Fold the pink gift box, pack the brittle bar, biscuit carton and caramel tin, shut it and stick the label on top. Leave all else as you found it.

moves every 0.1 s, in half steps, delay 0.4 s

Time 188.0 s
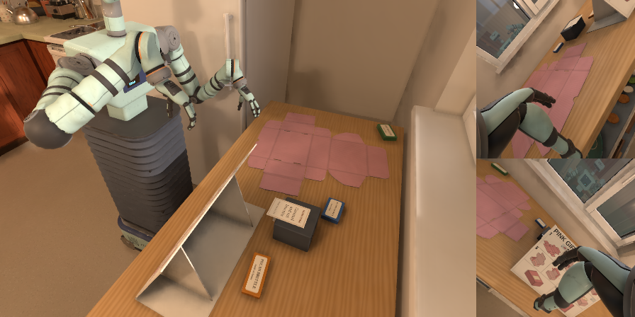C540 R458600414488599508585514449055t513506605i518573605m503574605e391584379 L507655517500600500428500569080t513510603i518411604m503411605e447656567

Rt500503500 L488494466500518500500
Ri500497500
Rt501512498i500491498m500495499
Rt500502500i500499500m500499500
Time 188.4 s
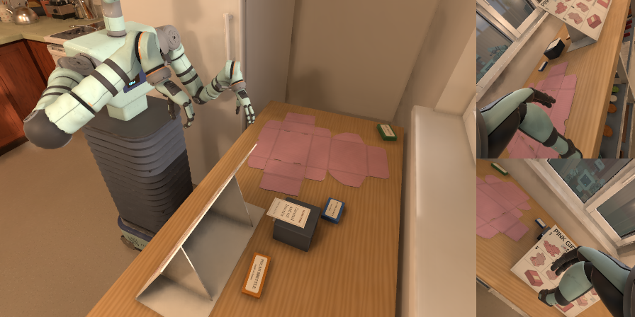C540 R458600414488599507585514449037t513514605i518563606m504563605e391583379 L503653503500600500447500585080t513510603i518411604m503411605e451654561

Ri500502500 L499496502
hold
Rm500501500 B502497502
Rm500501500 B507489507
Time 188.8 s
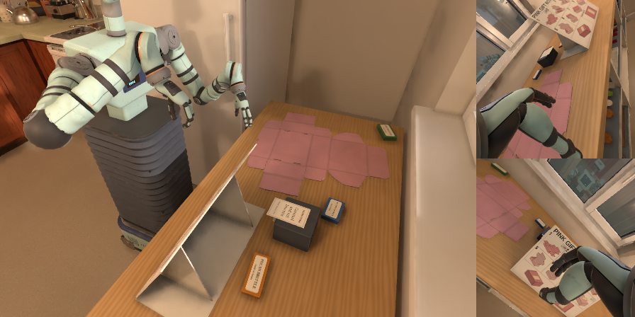C540 R458600414488599508585514449025t513521604i518557605m504559605e391583379 L502653500500600500452500588080t513510603i518411604m503411605e452654561

Rt500499500 B513478513
R499502490500500500500 B520468520
B526459525
B530453528
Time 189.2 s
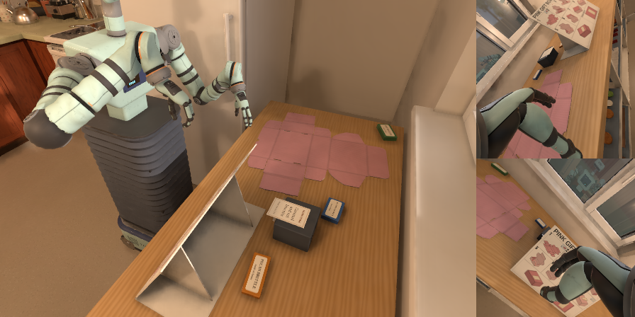C540 R459600414488599507585514449030t513518605i518561605m504560605e392584377 L502652500500600500451500587080t513510603i518411604m503411605e452654559

B532451531
R499496504 B532451531
B530453529
B527458526
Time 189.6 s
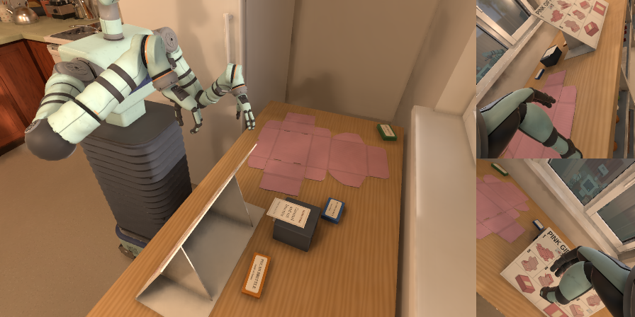C540 R468600400488599506588514455031t513518605i518561605m504561605e405584358 L505652489500600500446500584080t513510603i518411604m503411605e451654543

B522466521
B515476514
B507488507
hold
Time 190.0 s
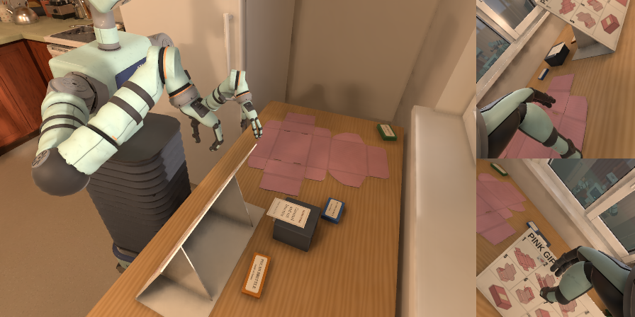C540 R482600383487599505592514463031t513518605i518561605m504561605e423583336 L511653475500600500438500579080t513510603i518411604m503411605e451654526

hold
hold
hold
hold
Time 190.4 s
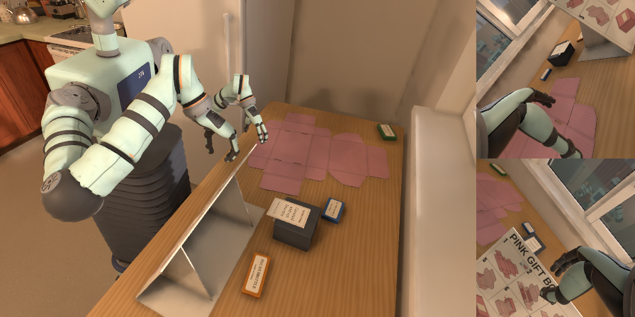C540 R488600376487599505593514466031t513518605i518561605m504561605e429583330 L514653469500600501435499576080t513510603i518411604m503411605e452654520

hold
hold
hold
R498502476502504504500 L535508511
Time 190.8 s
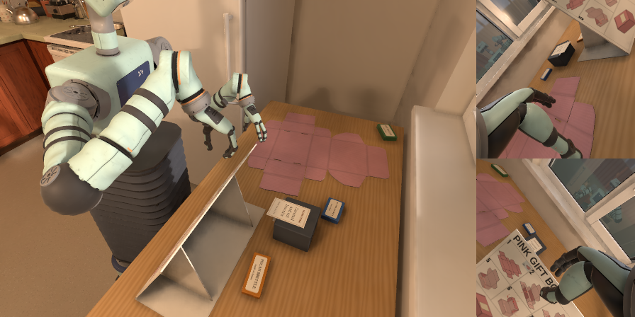C540 R487600377487599504593514466031t513518605i518561605m504561605e428583330 L513652471500600500435500576080t513510603i518411604m503411605e452654520

R502512446503508508500 L575522516500502500500
R505516435503510510500 L587526516500504500500
R505514435505510510500e481518493 L590524517500504498500
R501514438505510510500e481518493 L588522520
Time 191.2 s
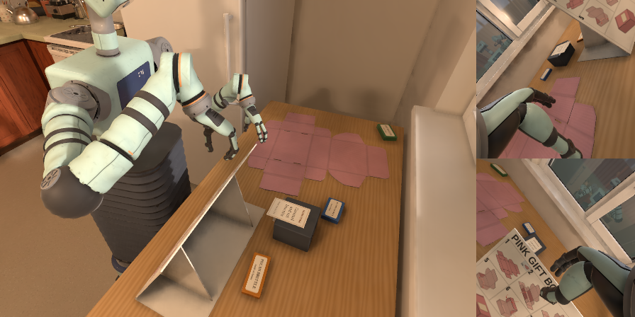C540 R487600376486599505593514466031t513518605i518561605m504561605e427584329 L514653471500600500435500576080t513510603i518411604m503411605e453653520

R500516444503510508500t500503500i500497500m500497500e484514495 L586522520500502498500
R494526470500506504500i500498500m500499500e490522499 L586522520
R488540497t501510498i500494499m500497499 L586524520500502496500
R486546507t500501500i500499500m500499500 L588524520500504496500
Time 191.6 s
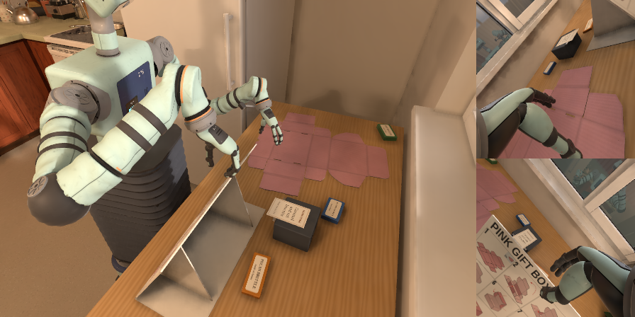C540 R489604362479597510589523460031t513518605i518561605m504561605e421587327 L534659474499600500437499578080t513510603i518411604m503410605e464647520

R488544507t500506498i500496499m500497499 L584526520
R492526505t499499501i500500501m500499501 L561538516
Rt499502501i500497501m500496501 L537546509500500498500
Ri500497501m500496501 L517536507
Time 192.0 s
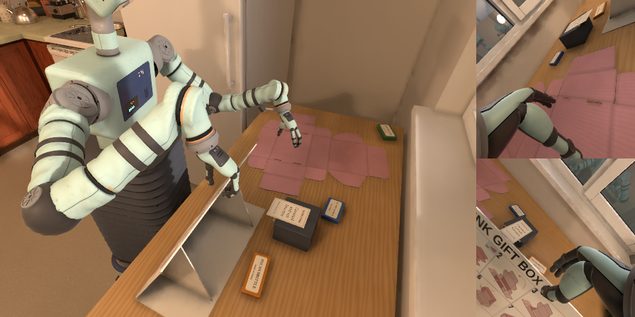C540 R487612357477597512587526457022t513523604i518557605m504559605e417593326 L553665478499600500439499579080t513510603i518411604m503410605e476637518

Rt500504500i500494500m500495500 L502522504
Rt500505500i500493500m500494500 L498514500
Rt500505500i500493500m500494500 L498512500500500498500
Rt500505500i500493500m500494500 L498508502
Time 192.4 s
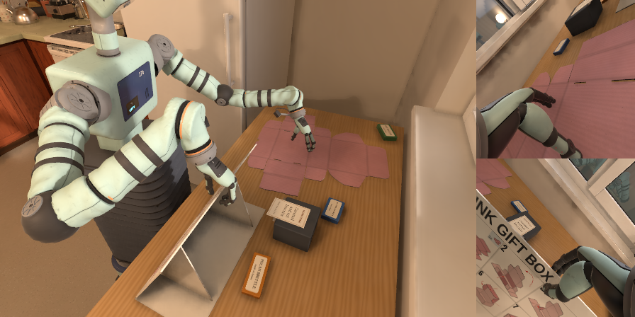C540 R486617357477597511587526457019t513524605i518555606m504556606e416595326 L566674481499600500440499580080t513510603i518411604m503410605e483630515

Rt500505500i500496500m500494500
Rt500505500i500499499m500494499
R500498502t500505500m500495499
Rt500505498i500493498m500497498 L496506500m499499501
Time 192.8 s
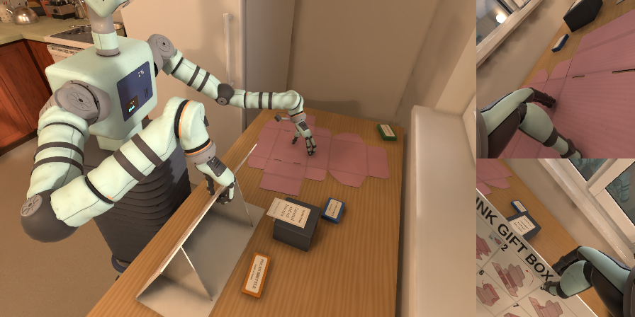C540 R486616357477597511587525457007t513529605i518548606m504549606e416595326 L566677481501600499440501580080t513510603i518411604m504411605e482630515

Rt501512495i499488496m500495497
Rt502519490i498483493m501492495 Lm499498501
R500500502t503521490i498484493
R496502494
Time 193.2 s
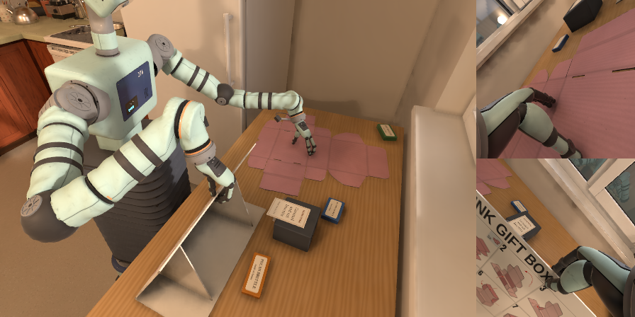C540 R486617357477597511587526457001t513533605i518547606m503546606e416595326 L566677481501600499440502580080t513511603i518411604m504411605e482630515

R489500481e484508497
R479498461e467508492
R468498440e451506490 Lm499497501
R461498429e439506488
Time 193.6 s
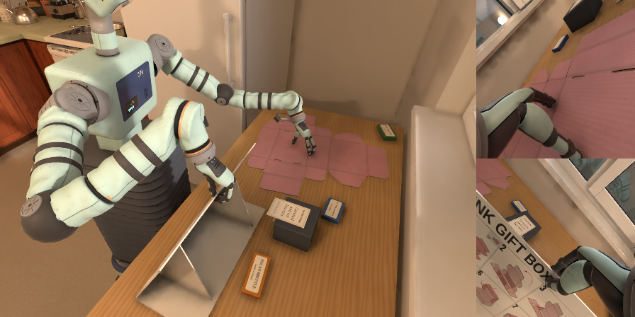C540 R486617357477597512587526457000t513534604i519544606m504544605e416596326 L566677481502600499440502580080t513511603i518411604m503411605e482630515

R458498425e441506492
R460498427e448508496 L498508502m500497500
R463498427e452508498
R463498429e460514501
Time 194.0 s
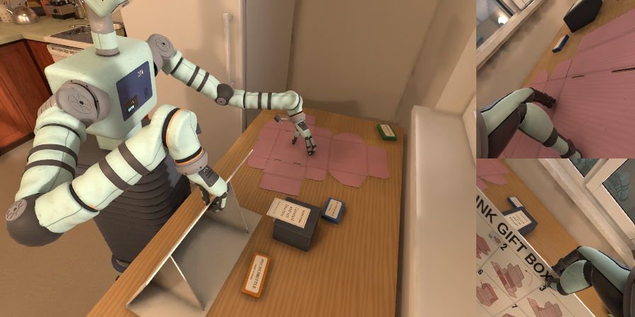C540 R480617347477597512587526457000t513534604i519544606m505544605e405597324 L566677481502600498440502580080t513511603i518411604m503411606e482630515

R461498429e464516503 Lm499496500
R461498427e470518504
R461498429e476516504 Lm499496499
R461498429e480514503
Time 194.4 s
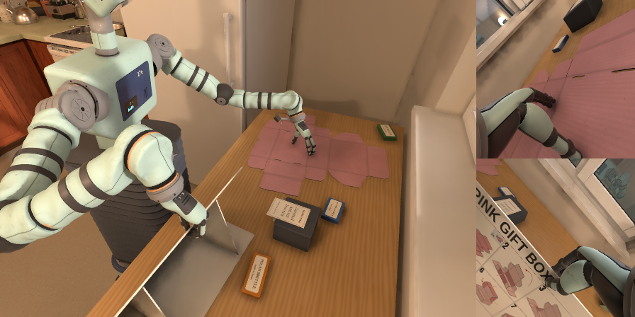C540 R471617330478597512587525457000t513534604i519544606m505544605e393600323 L566677481502600498440502580080t513511603i518411604m504411606e482630515

R461498429e484512503
R461498429e490512505
R460498427e494512504
R460498427i498484493m499495498e500506502
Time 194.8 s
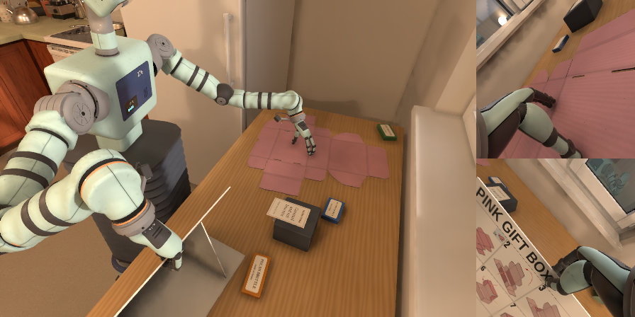C540 R462617313478597512587525457000t514534604i519544606m505544605e387603324 L566677481502600499440502580080t513511603i518411604m504411605e482630515

R461498429e504504500
R465498438e508502499 Lm499497501
R475498456
R486498475i501483492 Lm499498501
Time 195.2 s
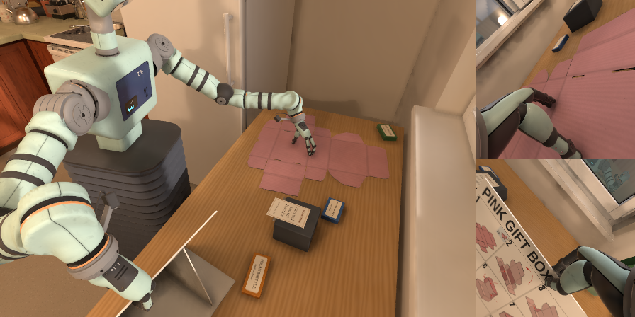C540 R454617296478597512587526457000t514534604i518544606m505543605e385605325 L566677481501600499440502580080t513511603i518411604m503410605e482630515

R495498490
hold
hold
R500496502t500515494i499487495m501497499 L488506501
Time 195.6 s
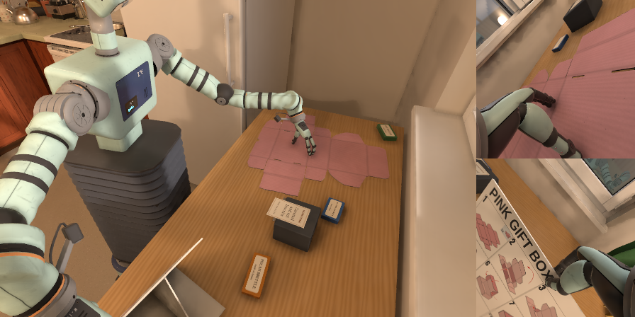C540 R447617284477597512587526457000t514534604i515544606m503543605e386605325 L566677481501600499440502580080t513511603i518411604m503410605e482630515

R500494502t500505498i500496498m500499499 L476506502
R500494502t500499500i501500500m500501500 L460506499m501500500
Ri501500500 L446506496502502504500m502503501
Ri500501500 L440504496m503505501
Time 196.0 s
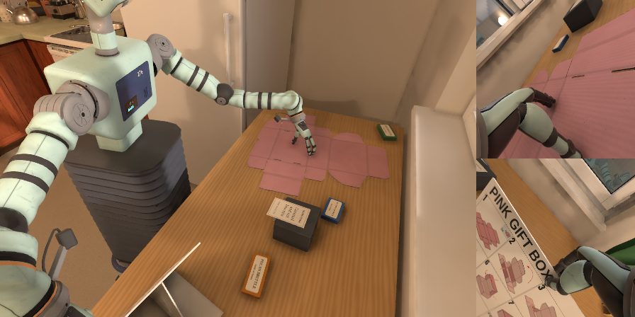C540 R446617283477597512586526457000t514534604i517544606m503543605e386605325 L566677481502600499440502580080t513511603i518411604m503409605e481631515

R498490504i500500499 L438504497m503507501e454542505
R504470502t500497500i500503499m500503500 L438504497500502504500m502508501
R508448499t499490500i500511499m500512500 L439504494t502500500m502508501
R508436499t499484500i500517498m500517499 L441504492
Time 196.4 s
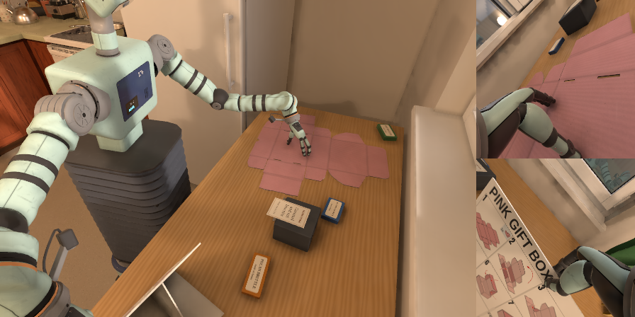C540 R447617283477597512587526457001t515532604i517546606m503545605e386605325 L557678480501600499440501580080t512511603i518411604m502404604e473640518

R509440507t499488500i500515499 L443504488502502502500m502506502
R512466547498488496500i501507500m500507500e496492498 L448506478
R515492593495474492500t499498500i501500501e478528506 L454506469500502504500m501505502
R516504613495468492500e473534508 L455506463e481510493
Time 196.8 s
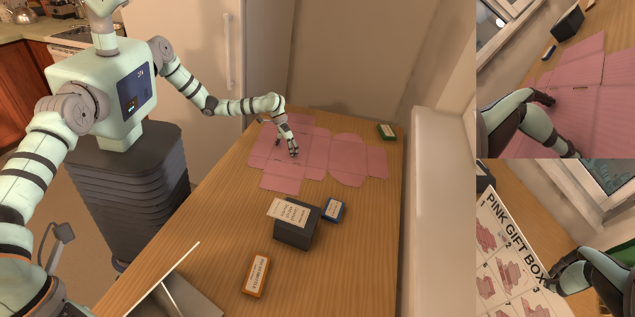C540 R448610282477597512587526457012t514527604i517553605m503551605e388597323 L544677478501600499441501581080t512510603i518411604m503409604e462648520

R517506615497468492500e479530508 L457506459502504504500e488506503
R514518611499470492500e487538509 L463506457m502503501e492506495
R514530609501470492500e493548513 L466506452t499500500m503503501e498502494
R516540607503470492500e499554516 L468506450e504498498
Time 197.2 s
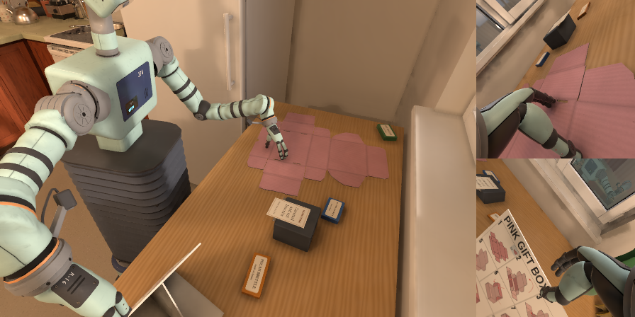C540 R451604296479598506592522468032t513518604i518562605m503562605e384599324 L534677473502600499441502581080t513511603i518411604m503411605e455652519

R516544605503472492500e503558520 L470506452m504501501e501500492
R514544605503472492500e508560522 L475506462m504500501e503500490
R514546605503470490500e512562525 L482508473m503499501e506498496
R516544605503470490500e518562529 L489508487m503498501
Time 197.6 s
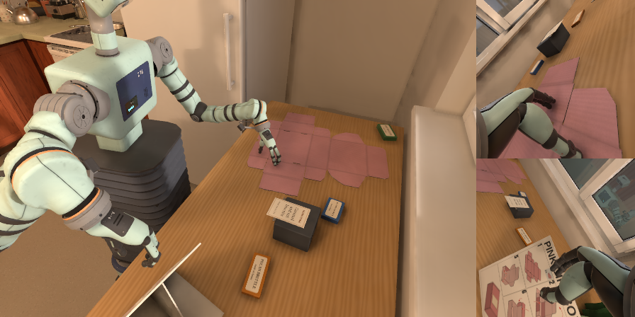C540 R455610319484599499598515489031t513517604i518561605m503561605e382609326 L527677463502600499442502581080t513511603i518411604m502413605e454653519

R516544605501472492500e522562532 L494506496502504504500
R516546605501472492500e525564538 Lm503497501
R514544603503470490500e527566546
R514544603503470490500e528566552 Lm502497500
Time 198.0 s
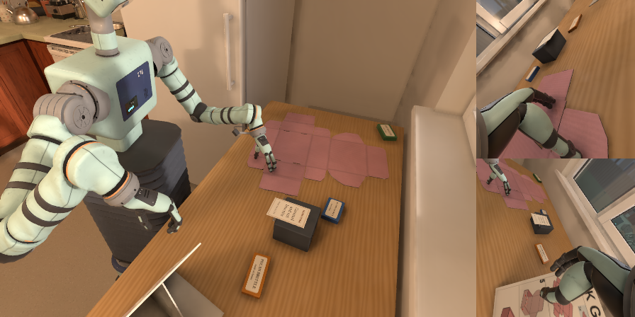C540 R458620342492600497599509511031t513517604i518561605m503561605e384622332 L523677455502600499442502581080t513511603i518411604m504414605e454653518

R514544603503470492500e530564558 L498508500
R516544603503472492500e529564566 Lm502496500
R516544603501472490500e526564576 Lm502496500
R514542603501470490500e520560585
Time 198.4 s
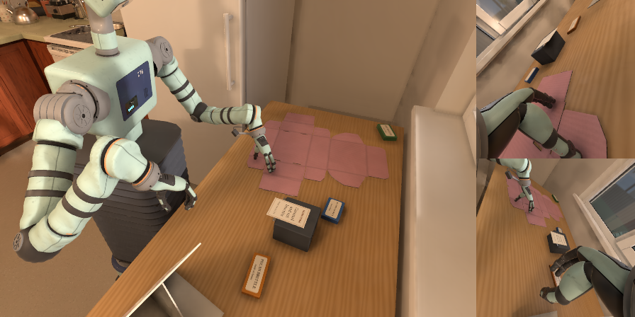C540 R462631365499600497595502533031t513517604i518561605m503561605e390636341 L522677455502600499443502582080t513511603i518411604m504412606e454653518

R514544603501472490500e513554589 Lm502495500
R515544601501472492500e507546592
R515544599503472492500e503538592
R513544599503472490500e496532587
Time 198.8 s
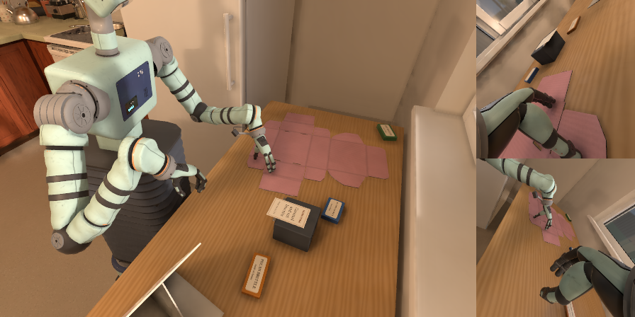C540 R465641388506600498585496553031t513517604i518561605m503561605e396649357 L522677455502600499443502582080t513511603i518411604m504412606e454653518

R511542593501474490500e495522573 Lm501495499
R508524558500484494500e497510540
Re499502512
R498498498502498500500 Lm500496500
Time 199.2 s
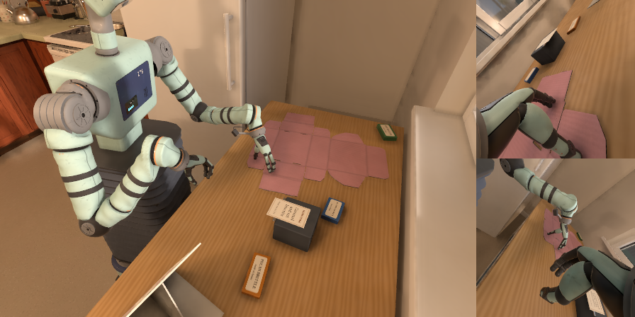C540 R469651411512599501571490569031t513517604i518561605m503561605e397658377 L522677455502600499443502582080t513511603i518411604m504411606e454653518

R498498496
hold
R508500501500502500500t500503500i500497500m500497500 L498504500t500493502i500502501m500502501
R549508506504514498500t500505500i500495500m500495500e526496494 L498492500t500490501i500505501m499505500
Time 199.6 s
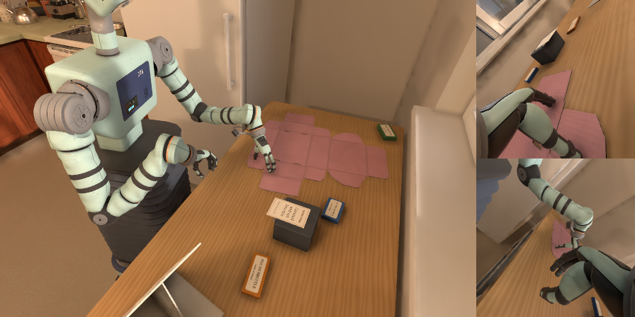C540 R470656421516599502564488576031t513517604i518561605m503561605e396659382 L522677455502600499443502582080t513511603i518411604m505409605e454653518

R593514509508524493500t500505500i500495500e549490490 L504476504502498502500m499506500
R613516510507528491500t500504500i500495500m500495500e559486490 L528454528498484496500i500505500
R613518512507530489500t500504500i500495500m500495500e562486493 L550444556495472490500t500495500i500505500m500506500
R611518514509530487500t500504500i500495500m500495500e564482495 L563460572495468488500t500494500i500505500m500506500
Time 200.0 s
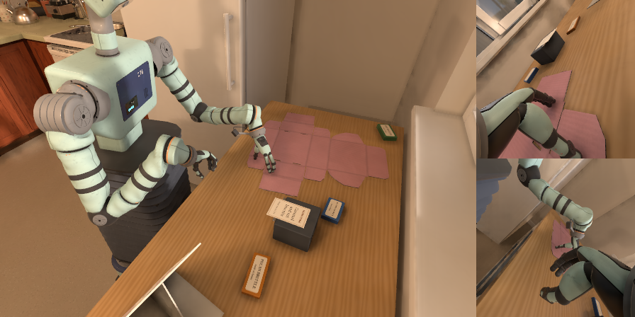C540 R472656421516599503565487575029t513519604i518560605m503560605e399659382 L522677455501600499443501582080t512508604i518412605m504409605e455653518

R611516514509530487500t500504500i500495500m500495500e568476493 L570480577495468486500t500494500i500505500m500506500
R613516512509530489500t500504500i500495500m500495500e572470497 L572490579495468486500t500494500i500505500m500505500
R615518510509530489500t500504500i500495500m500495500e576466502 L574496579495468486500t500494500i500505500m500505500
R613518512507530487500t500504500i500494500m500495500e580460502 L576498579495468486500t500494500i500505500m500505500
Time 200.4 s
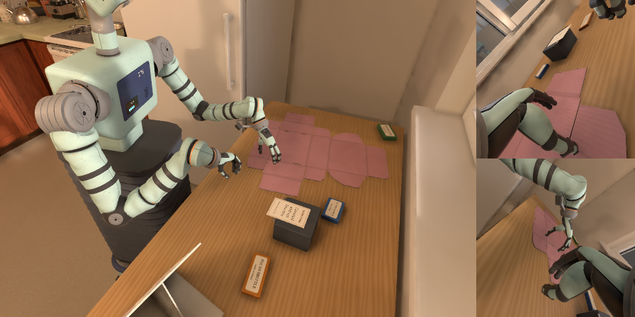C540 R497661424522597505578480559017t513524604i518554605m503554605e414656380 L530668463506600497432506573068t513499604i518419605m503417605e457651521

R613516514507528487500t500504500i500494500m500495500e587448506 L576498579495468486500t500495500i500505500m500505500
R613516512509528489500t500504500i500495500m500495500e590440517 L574496579495468486500t500496500i500505500m500505500
R613514510509530489500t500504500m500496500e582442546 L572496579495468486500t500496500i500505500m500505500
R611514508509530487500t500505500e574444577 L572496577495470486500i500505500m500505500
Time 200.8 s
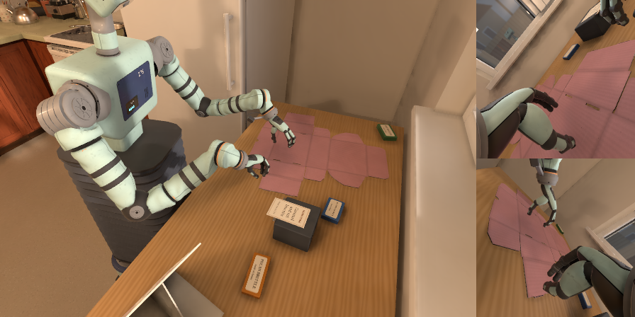C540 R523666427529596505588471538007t513529604i518548606m503548605e431648380 L547667481516599496417516554055t513492604i518425605m503424605e459649526

R603512510507528489500i500498500m500499500 L570496573495470486500t500497500i500505500m500505500
R563506507504518494500t500505498i499495498m500498499 L570496573495470486500t500497500i500505500m500505500
R518500503502506496500t501511496i499491497m501496498 L572496577497468486500t500497500i500505500m500505500
Rt501508497i499493498m500497499 L572494575497468486500t500497500i500505500m500505500
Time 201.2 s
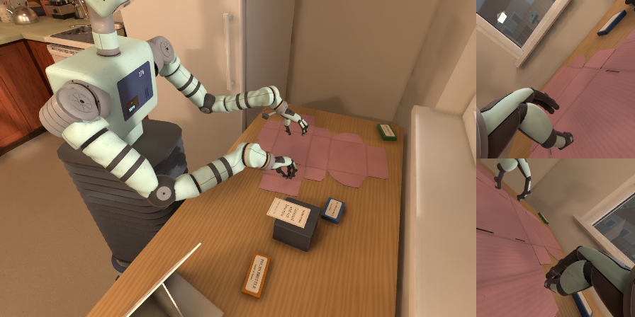C540 R549670429537593504591463517000t513533605i518543606m503543606e449635390 L565667498525597496409525532044t513487604i518431605m503430605e464645528

Rt501503499i499497499m500499500 L572496573497468486500t500497500i500505500m500505500
L561514564497476488500t500496500i500505500m500505500
L544536549499486492500t500496500i500505500m500505500
Rt501503499 L522528530t500496500i500505500m500505500
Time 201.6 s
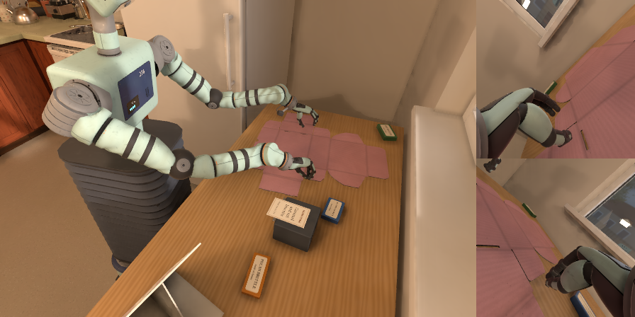C540 R561672431540591503591460506000t512536604i518542605m504541605e455628399 L581667515535594499407534509035t513484604i518437605m503436605e473638528

Ri500499500 L503508510t500496500i500505500m500505500
L496496500500498500500t500496500i500505500m500505500
Ri500498499 L494494498t500496500i500505500m500505500
Lt500496500i500505500m500505500
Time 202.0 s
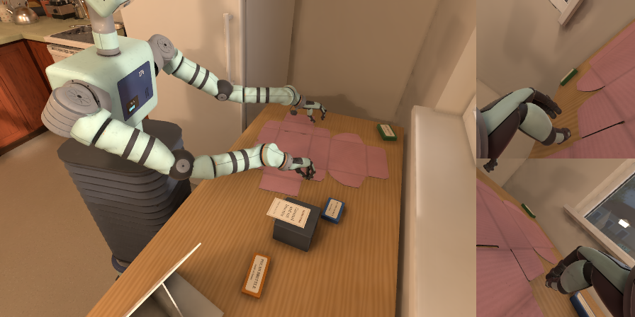C540 R561672431541591502591459506000t512534604i517541605m503541605e455628399 L594672528540591502409540495025t513480604i518443605m503442605e483627526

Lt500496500i500505500m500505500
Lt500495500i500506500m500505500
Lt500495500i500506500m500505500
R496496496 L494492496t500495500i500505500m500505500
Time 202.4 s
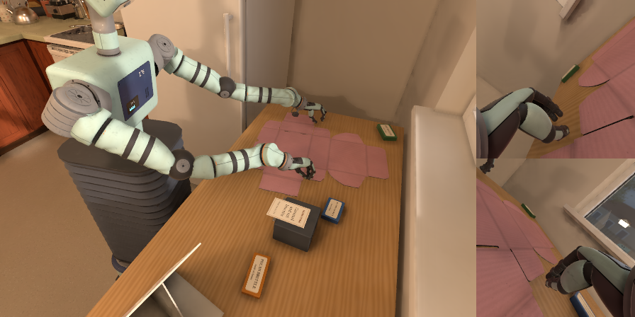C540 R561672431541591502591459506000t512534604i518542605m503541605e455628399 L594672529540591502409541494014t513476604i518449605m503448605e483627526

L492490497t500495500m500505500
Lt500495500m500504500
Lt500495500
R496496498 Lt500494498i500505498m500502499
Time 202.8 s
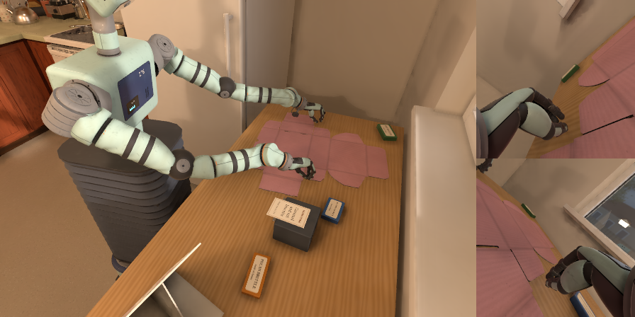C540 R561672431541591502591459506000t512534604i518542605m503541605e455629399 L594672529540591503409541494003t513470605i518455606m503454605e483627526

Lt501486495i499510496m500505498
R494506498 L496504496t501490496i499508497m500503498
R494522498 L494518496t501497499i499503499m500501500
R494524500 L494522496
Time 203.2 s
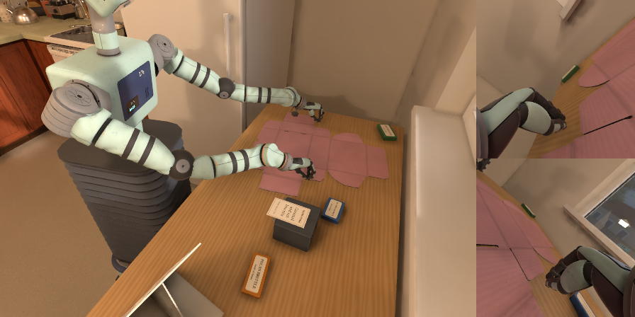C540 R561672431541591502591459506000t512534604i518542605m503541605e455629399 L594672529540591502409541494000t513466605i518457606m503458605e482628526

R496516498 L494514498t501498499i500503499
R492508499i500498499e504496500 L487506493
R482500503t500503498i500497499m500499499e497506488 L479500490
R472500504t502510496i499491497m501496498e487520483 L471496492
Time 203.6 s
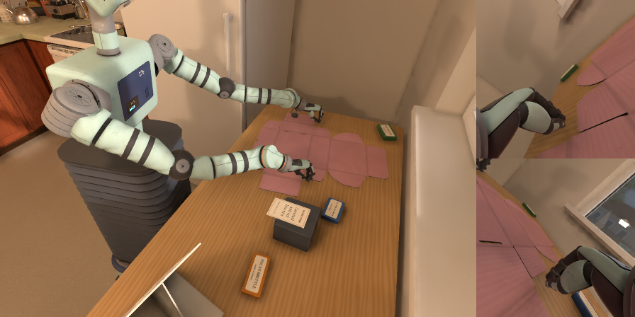C540 R561676431541591502591459506000t512534604i518542605m503541605e455629400 L594675528540591503409541494000t512465604i517458606m503459605e483627525

R466498504t502517492i499486494m501494496 L466496499
R454498499t502513494i499489495m501495497 L456496497
R441498492500502500500t501504498i501495498m500499499 L443496492500502500500t501494498i500505498m501502499
R435498489t501499500i503498499m499500500 L437498489t500498499i500503499m500501499
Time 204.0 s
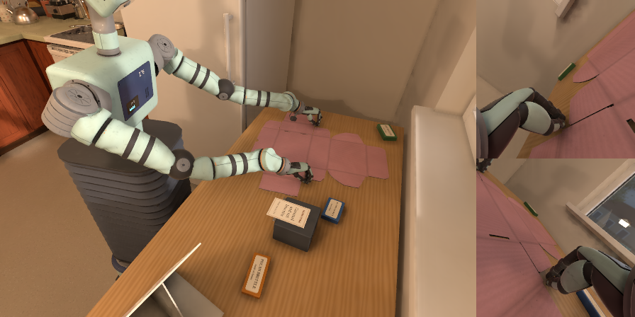C540 R559678431541591502591459506000t512536603i518543606m503541605e453631398 L591677527541591503409541494000t512465604i518458606m503459605e479632526

R435498487t500499500i499498499 L437498487
R435500487t501508497i499492497m500497498 L439498488i499502499
R435500489500502500500t502516493i498486494m501494497 L441498488500502500500t500498499i499503499
R440500480t503516492i498485493e452526471 L444498478
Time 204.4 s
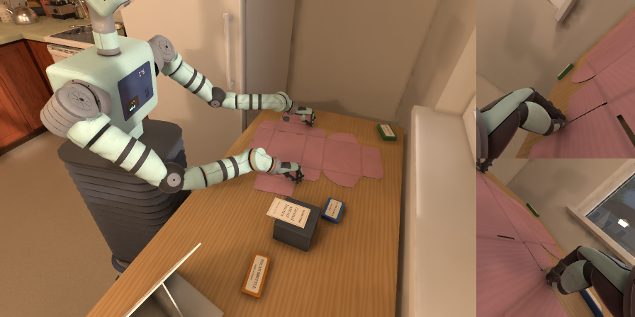C540 R548678431541591502591459505000t512538602i519542605m504541605e443641391 L581677526541591502409541494000t512464604i519458606m503459605e467644528

R448500470t503516493m500494497 L451498467500502500500t501492497i499508497m501503499
R451500464500502502500 L457498461t500499500i500503499m501501500
R453500461i500485493 L459498461500502500500
R457500455t505516493e454514471 L461498457e469514486
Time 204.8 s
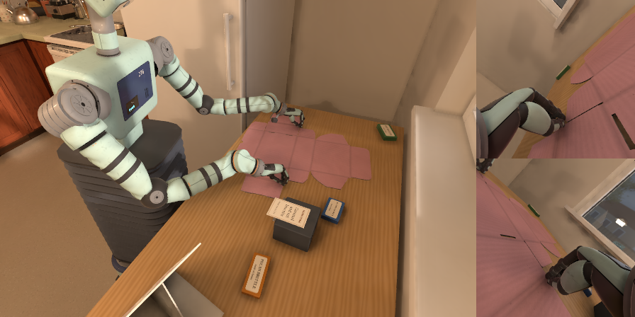C540 R534677428541591502591459504000t512539602i518542605m504541605e431649386 L568677524541591502409541495000t512464603i518457606m503459605e454651527

R458500447e453510465 L464498448t501494498i499505498m500502499e476510496
R458500445500502500500i498488494e455504459 L464500443500502500500e480508503
R460500443t504514494 L464500443t502488495i498509496m500504498e482506505
R467498454t502506497i499495498m501497498 L470496452t501497499i499503499m500501499e488504505
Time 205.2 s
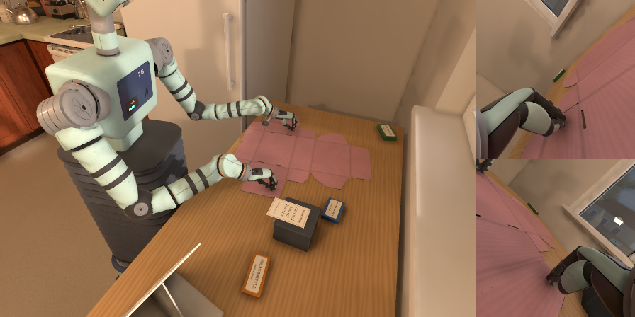C540 R524677421541591502591459504000t510540602i517541605m502541605e421652379 L559677515541591502409541496000t512464603i519458606m504459605e446656523

R478498470t501497501i500501501m501500500 L480496467t501500500i500501500e494502502
R489498483t501497500 L489498485
Rt501497500 Lt500500499
Rt500499500 Lm500501500
